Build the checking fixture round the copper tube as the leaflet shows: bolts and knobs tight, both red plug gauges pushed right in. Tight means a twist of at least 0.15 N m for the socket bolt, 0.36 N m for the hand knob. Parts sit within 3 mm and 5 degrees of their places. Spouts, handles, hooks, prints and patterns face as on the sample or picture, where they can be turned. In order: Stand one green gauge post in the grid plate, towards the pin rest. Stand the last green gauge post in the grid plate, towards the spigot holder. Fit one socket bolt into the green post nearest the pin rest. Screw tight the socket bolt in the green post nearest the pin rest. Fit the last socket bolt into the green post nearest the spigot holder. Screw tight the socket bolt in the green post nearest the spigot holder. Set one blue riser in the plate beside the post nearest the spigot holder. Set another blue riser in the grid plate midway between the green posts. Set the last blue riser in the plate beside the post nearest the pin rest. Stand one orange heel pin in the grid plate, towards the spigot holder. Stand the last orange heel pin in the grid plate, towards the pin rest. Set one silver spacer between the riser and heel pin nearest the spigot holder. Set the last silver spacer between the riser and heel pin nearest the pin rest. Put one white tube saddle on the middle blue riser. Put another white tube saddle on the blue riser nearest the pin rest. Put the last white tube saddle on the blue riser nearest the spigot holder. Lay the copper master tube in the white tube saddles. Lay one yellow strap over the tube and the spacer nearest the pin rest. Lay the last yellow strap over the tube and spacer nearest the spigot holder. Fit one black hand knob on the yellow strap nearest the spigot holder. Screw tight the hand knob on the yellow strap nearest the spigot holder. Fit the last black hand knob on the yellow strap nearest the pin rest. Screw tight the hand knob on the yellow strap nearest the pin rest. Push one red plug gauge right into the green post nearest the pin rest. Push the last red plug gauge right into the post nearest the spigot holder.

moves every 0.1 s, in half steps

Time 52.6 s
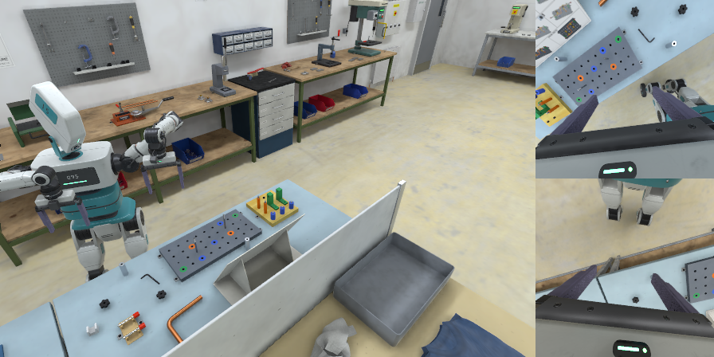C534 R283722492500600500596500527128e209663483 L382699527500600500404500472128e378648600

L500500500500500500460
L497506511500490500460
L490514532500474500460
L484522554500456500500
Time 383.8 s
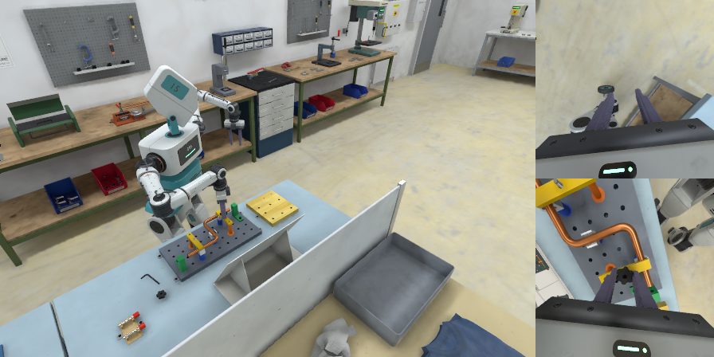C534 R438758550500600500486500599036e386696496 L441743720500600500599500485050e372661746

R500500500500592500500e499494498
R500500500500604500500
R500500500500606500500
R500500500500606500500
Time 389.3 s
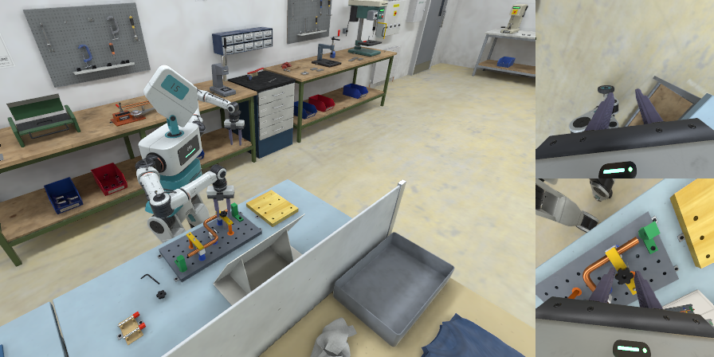C534 R438758550501600500599499512046e386696496 L441743720500600500599500485050e372661746

R499500498498384501500
R500500500501386502500
R500500500501386502500
R500500500500384500500
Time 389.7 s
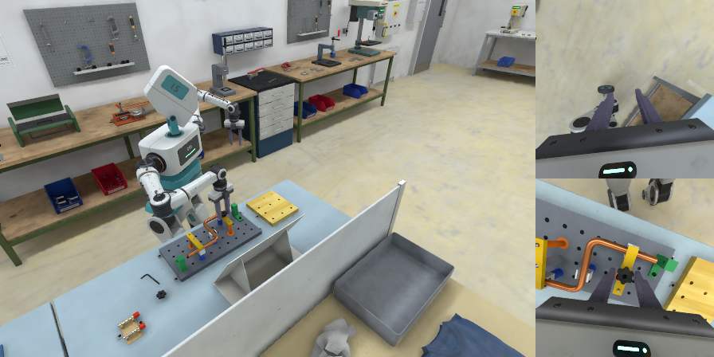C534 R438758550500600500554500584046e386696496 L441743720500600500599500485050e372661746

R501500502500384500500
R500500500500386500500e500498500
R500500500500396500460
R500500500500438500460
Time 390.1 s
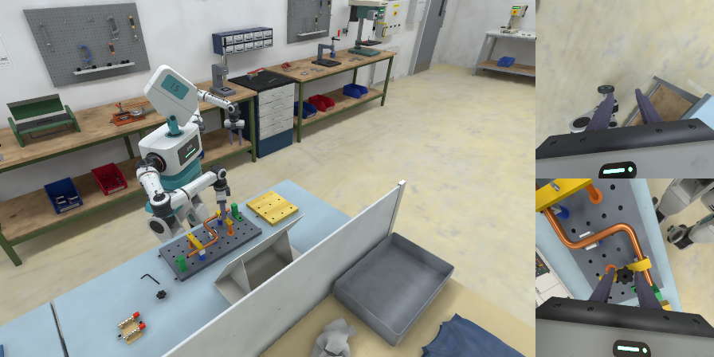C534 R438758550500600500479500598046e386696496 L441743720500600500599500485050e372661746

R500502500498480501460
R500500500498498501460
R499500498500500500490
R500500500499500498490
R500500500498512499490
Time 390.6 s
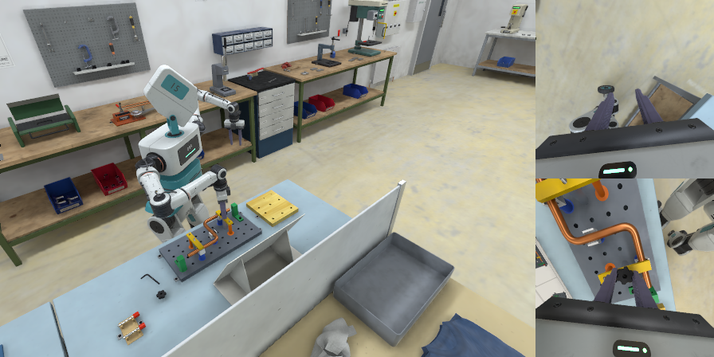C534 R438758550500600500475500597035e386696496 L441743720500600500599500485050e372661746

R500500500500554500500
R500500500500594500500
R500500500500612500500e499492498
R500500500500616500500
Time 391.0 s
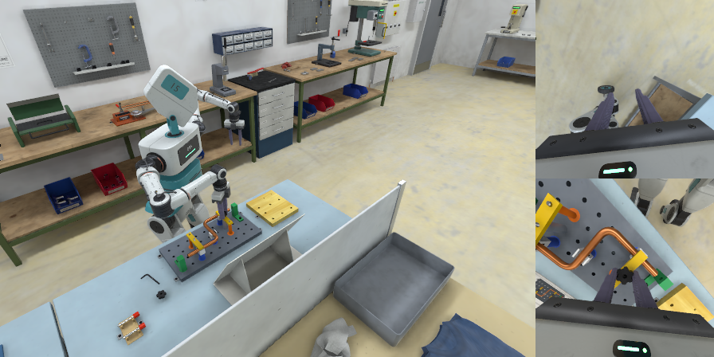C534 R438758550500600500524500597035e386695496 L441743720500600500599500485050e372661746

R500500500500614500500
R500500500500614500500
R500500500500616500500
R500500500500616500500
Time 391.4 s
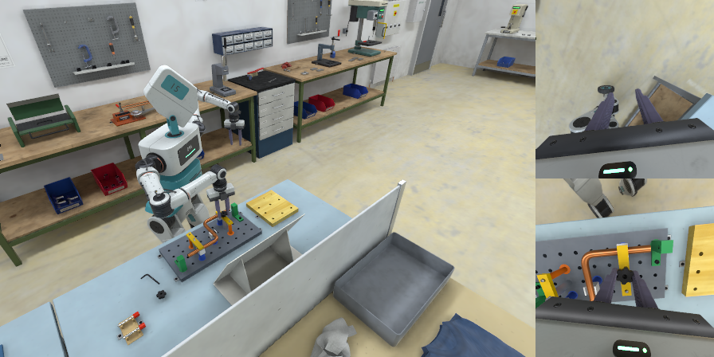C534 R438758550500600500594500534035e386695496 L441743719500600500599500485050e372661746

R501500502500614500500
R501500502500614500500e499494498
R501500502500616500500
R502500501500616500500
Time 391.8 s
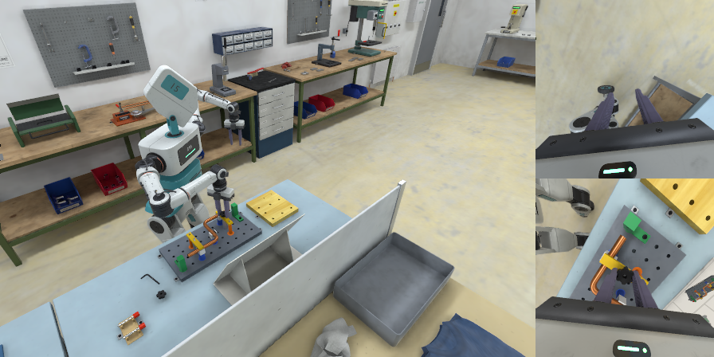C534 R437758550500600500587500450035e386695496 L441743720500600500599500485050e372661746

R502500501500614500500
R502500501500616500500
R502500501500616500500
R502500499500614500500e502494499
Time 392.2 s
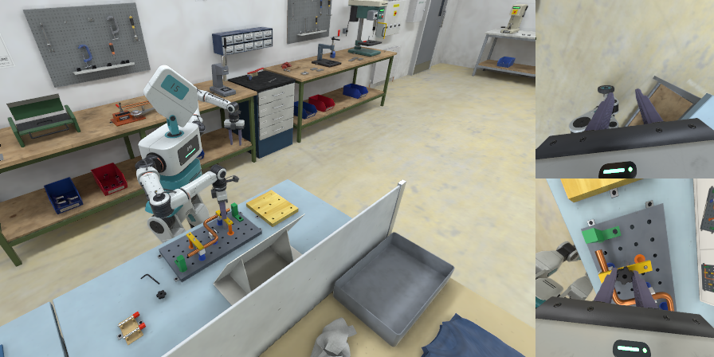C534 R437758550500600500518500402035e386696496 L441743720500600500599500485050e372661746

R502500499500614500500
R504500499500616500500
R504500499500616500500
R504500499500616500500
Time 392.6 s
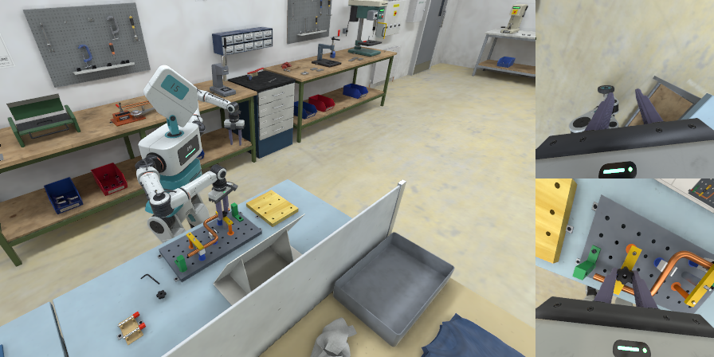C534 R437758550500600500436500423035e386695496 L441743720500600500599500485050e372661746

R504500499500616500500e502496499
R502500499499616498500
R501502498499616498500
R501500498500604500500
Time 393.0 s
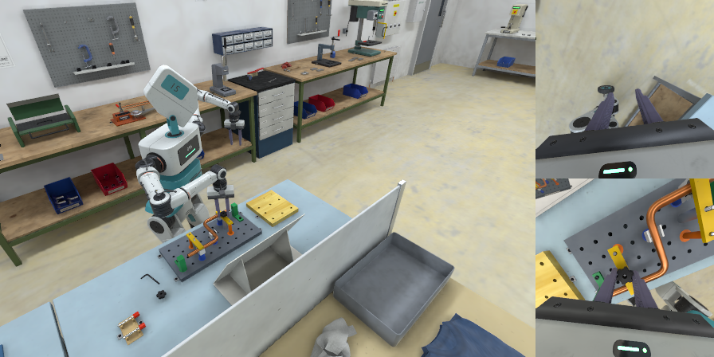C534 R438758551500600500400500500035e386695496 L441743720500600500599500485050e372661746

R501500498500562500500
hold
hold
R501500498500500500511
hold
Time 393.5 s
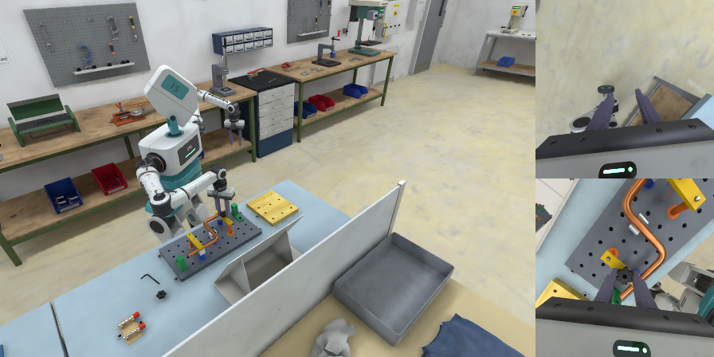C534 R438758551500600500404500527035e386695496 L441743720500600500599500485050e372661746

hold
hold
hold
hold
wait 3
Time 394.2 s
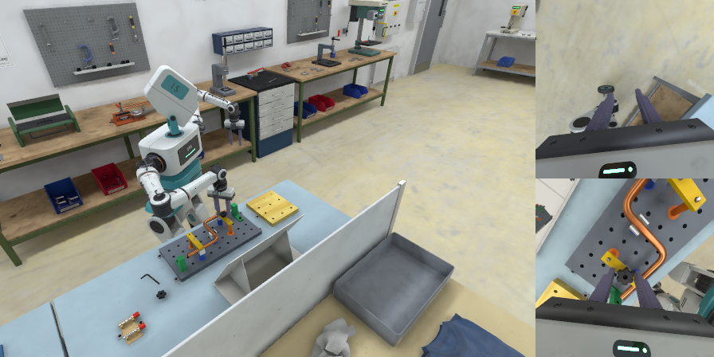C534 R438758550500600500404500527046e386695496 L441743719500600500599500485050e372661746

R498500501500470500500
R500500500500422500500e502496499
R500500500500394500500
R500500500500386500500
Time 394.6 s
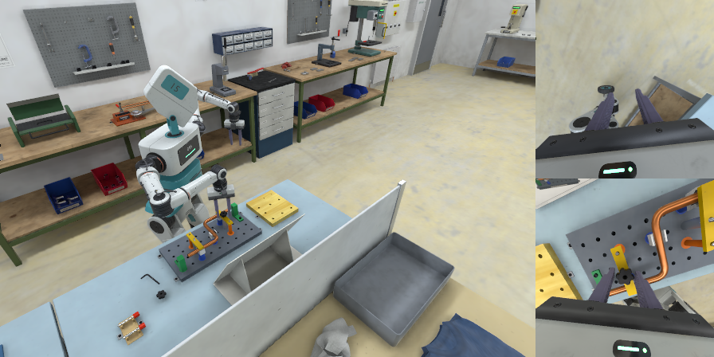C534 R438758550500600500405500469046e386695496 L441743720500600500599500485050e372661746

R500502500500384500500
R500500500500384500500e502496499
R500500500500386500500
R500500500500386500500
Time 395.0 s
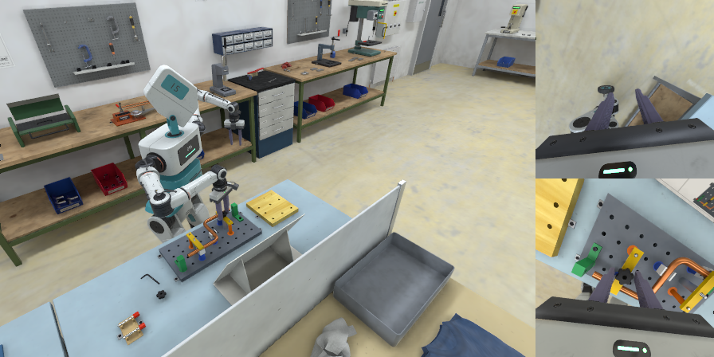C534 R438759550500600500463500407046e386695496 L441743720500600500599500485050e372661746

R500500500500384500500
R500500500500384500500
R500500500500386500500
R501500502500386500500e499496498
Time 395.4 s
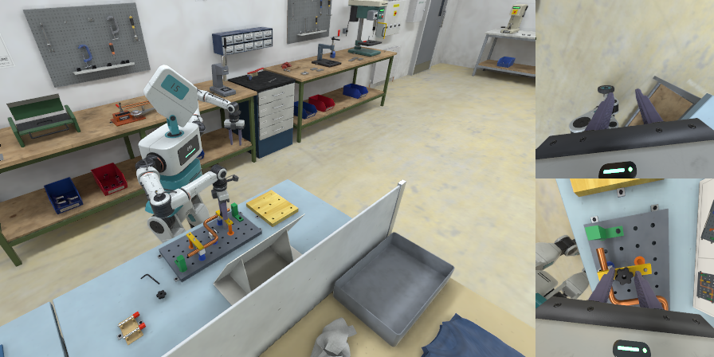C534 R438758550500600500548500412046e386696496 L441743720500600500599500485050e372661746

R500500500500384500500
R500500500500384500500
R500500500500386500500
R500500500500386500500
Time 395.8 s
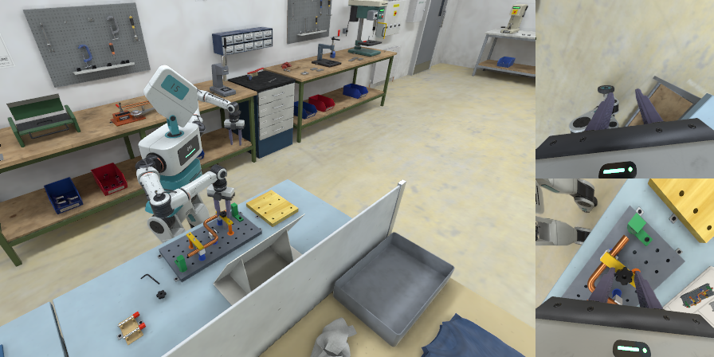C534 R438758550501600500598499480046e386696496 L441743720500600500599500485050e372661746

R500500500501384502500e499494498
R500500500501384502500
R500500500500386500500
R500500500500386500500
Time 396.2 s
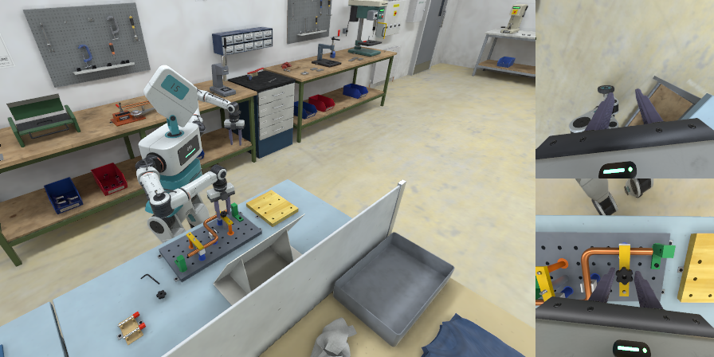C534 R438759550500600500585500553046e386695496 L441743720500600500599500485050e372661746

R500500500500386500500
R500500500500384500500
R500500500498384501500
R500500500498386501460e502492499
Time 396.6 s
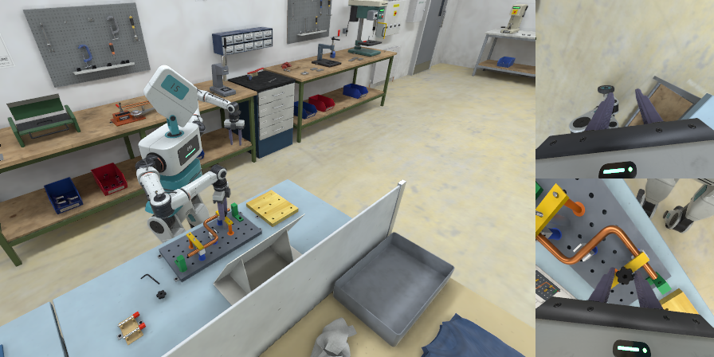C534 R438758550500600500502500600046e386696496 L441743720500600500599500485050e372661746

R500500500500416500460
R500500500500462500460
hold
R500500500500500500464
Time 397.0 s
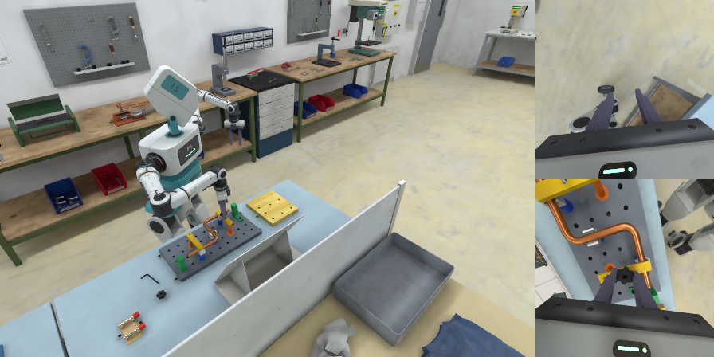C534 R438758550500600500475500597036e386695496 L441743720500600500599500485050e372661746

hold
hold
R500500500500528500500
R500500500500572500500
R500500500500598500500
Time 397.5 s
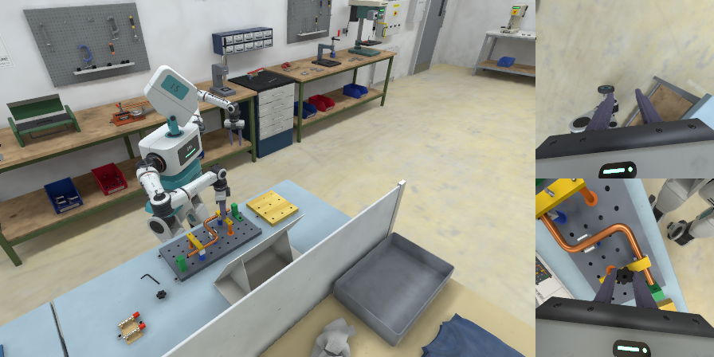C534 R438758550500600500501500600036e386695496 L441743720500600500599500485050e372661746

R500500500500604500500
R500500500500606500500
R500500500500606500500
R500500500499606498500e500494500
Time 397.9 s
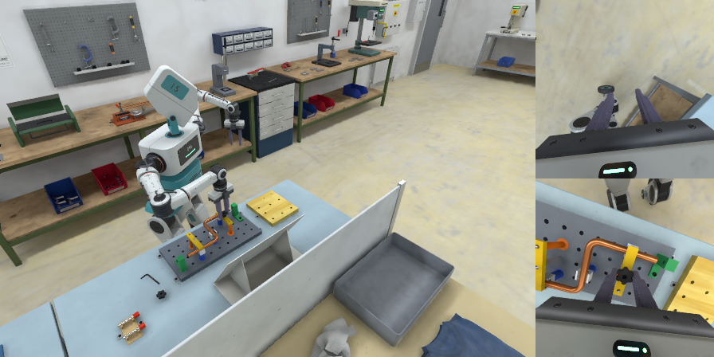C534 R438759550500600500565500576036e386696496 L441743719500600500599500485050e372661746

R500500500499606498500
R500500500500606500500
R501500502499606498500
R501500502499606498500
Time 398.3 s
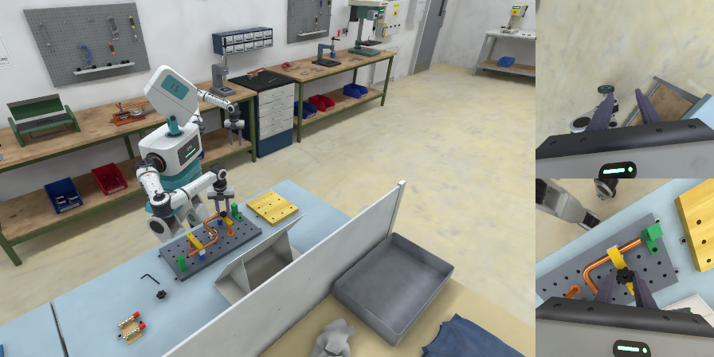C534 R438759550500600500600500506036e386696496 L441743720500600500599500485050e372661746

R502500501500606500500
R502500501500606500500e499494498
R502500501499608498500
R502500501499608498500
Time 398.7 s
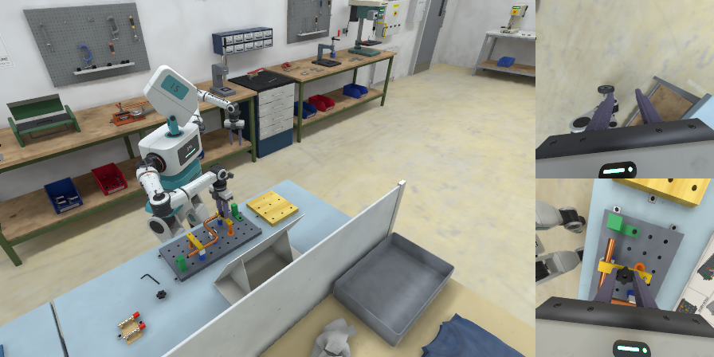C534 R437759550500600500566500425036e386695496 L441743719500600500599500485050e372661746

R502500501500606500500
R502500499500606500500
R502500499500606500500
R502500499500606500500e502494501
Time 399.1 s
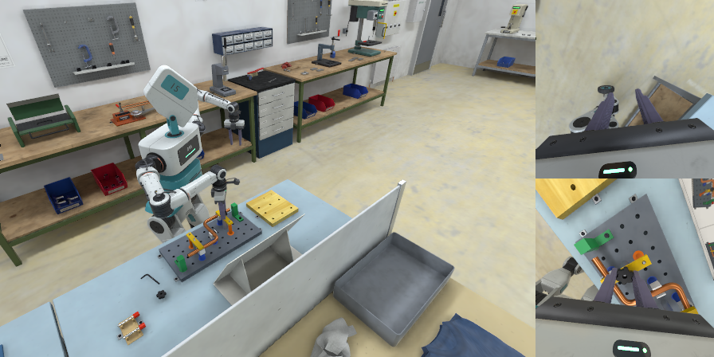C534 R437759550500600500492500400036e386696496 L441743720500600500599500485050e372661746

R502500499500606500500
R502500499500606500500
R502500499500606500500
R502500499500606500500
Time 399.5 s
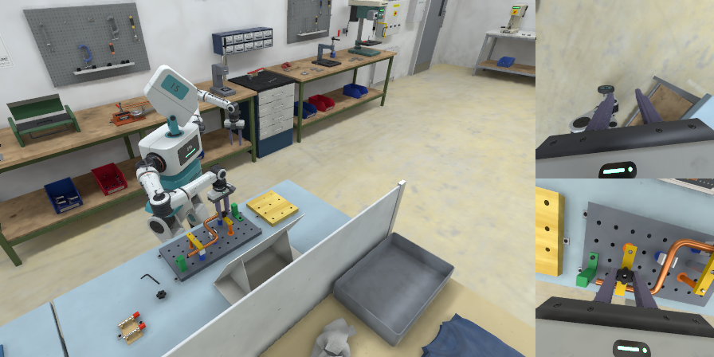C534 R437759550500600500423500436036e386695496 L441743720500600500599500485050e372661746

R502500499500608500500
R501500498500608500500e502494499
R501500498500606500500
R501500498500578500500
